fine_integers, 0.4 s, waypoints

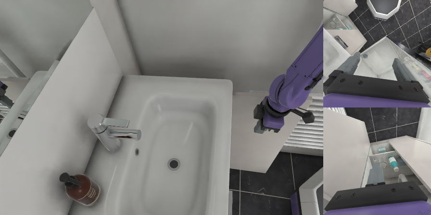R 312 -444 742, 11 -11 -99, 71 70 0, 0. L 502 -15 1110, 0 0 -100, 0 100 0, 94. Camera 704 -252 1441, -21 -55 -81, -83 54 -15
31238,-44351,74194,11554,27590,-885,0,50199,-1478,110974,15,-31402,0,9400

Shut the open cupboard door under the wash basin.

29098,-45551,82175,11716,27979,-727,0,50214,-1453,110973,16,-31415,-4,9400
